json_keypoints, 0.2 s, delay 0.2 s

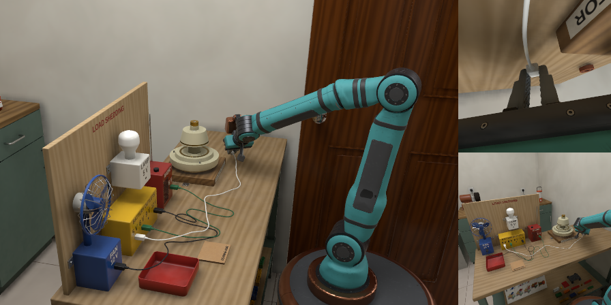R 552 -246 44, 37 -61 -71, 86 52 0, 15. Camera 241 1446 792, 17 -90 -40, -98 -20 3
{"arm": {"points": [508.2, -173.7, 128.8, 537.2, -255.3, 44.0, 566.8, -237.5, 44.0]}}

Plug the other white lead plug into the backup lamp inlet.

{"arm": {"points": [489.4, -145.9, 194.4, 530.2, -217.8, 106.8, 546.1, -205.7, 106.6]}}
